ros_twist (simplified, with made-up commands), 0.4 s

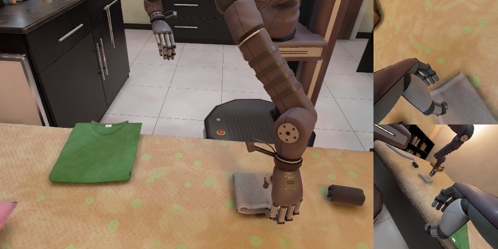R 480 88 220, -9 28 -96, -31 90 30, 45, tips 15 12 140, 21 72 141, 4 72 140, -12 73 136, -27 75 121. L 192 736 65, 0 -43 -90, 0 -90 43, 57, tips 15 -6 139, 21 -78 141, 4 -78 140, -13 -78 136, -27 -81 121. Camera 434 1229 690, -2 -80 -59, -100 3 0

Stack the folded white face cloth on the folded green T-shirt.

right_twist: {linear: {x: 0.000, y: 0.000, z: 0.000}, angular: {x: 0.00, y: 0.00, z: 0.00}}
right_gripper: {position: 0.046}
right_thumb: {thumb_x: 0.000, thumb_y: 0.000, thumb_z: 0.000}
right_index: {index_x: 0.000, index_y: 0.000, index_z: 0.000}
right_middle: {middle_x: 0.000, middle_y: 0.000, middle_z: 0.000}
right_ring: {ring_x: 0.000, ring_y: 0.000, ring_z: 0.000}
right_little: {little_x: 0.000, little_y: 0.000, little_z: 0.000}
left_twist: {linear: {x: -0.005, y: -0.086, z: 0.035}, angular: {x: 0.50, y: -0.02, z: -0.06}}
left_gripper: {position: 0.058}
left_thumb: {thumb_x: 0.000, thumb_y: 0.000, thumb_z: 0.000}
left_index: {index_x: 0.000, index_y: 0.000, index_z: 0.000}
left_middle: {middle_x: 0.000, middle_y: 0.000, middle_z: 0.000}
left_ring: {ring_x: 0.000, ring_y: 0.000, ring_z: 0.000}
left_little: {little_x: 0.000, little_y: 0.000, little_z: 0.000}
